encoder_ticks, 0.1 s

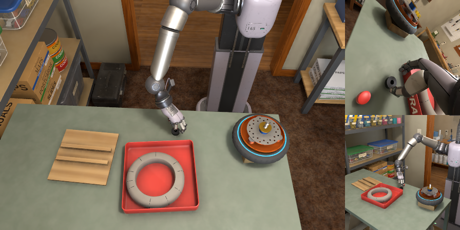R joints 127 32 -13 83 47 -42 -119, 513 -321 52, 0 0 -100, 66 75 0, 44, tips 13 11 105, 20 67 106, 6 68 106, -8 33 55. Torso joints 830. Base. Camera 1128 -301 984, -58 -3 -81, -5 100 0
3492,2408,1897,2995,2580,1565,692,44,13,11,105,20,67,106,6,68,106,-8,33,55,830,0,0,2048

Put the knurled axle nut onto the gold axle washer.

3474,2418,1907,2987,2583,1574,683,44,13,10,105,20,67,106,5,68,106,-8,34,55,830,0,0,2048
